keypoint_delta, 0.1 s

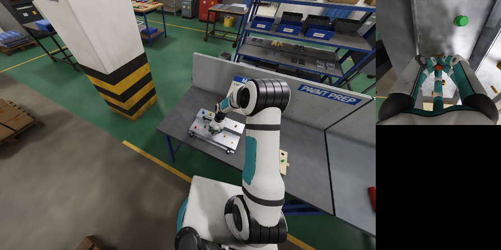R 201 804 521, -3 100 -2, 98 3 22, 10, tips 0 -13 147, 13 -4 146, 8 11 146, -8 10 147, -12 -4 146. Base. Camera 865, 0 81 59, 100 0 0

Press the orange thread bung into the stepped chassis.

R500498500511501501490500497t500511494i486504492m491487492r510487491l513504493 B500500500
